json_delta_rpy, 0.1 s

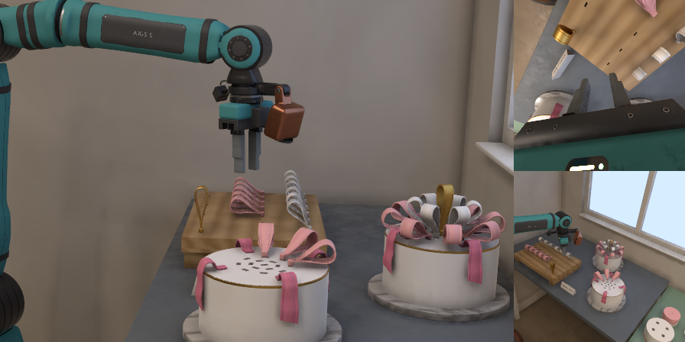R 548 -337 204, 2 -3 -100, 84 54 0, 33. Base. Camera 38 -1865 521, 32 93 -20, 95 -32 3

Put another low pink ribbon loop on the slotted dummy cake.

{"arm": {"position": {"x": 4.7, "y": 26.4, "z": -6.9}, "rotation": {"roll": -0.2, "pitch": -0.2, "yaw": 5.8}}}
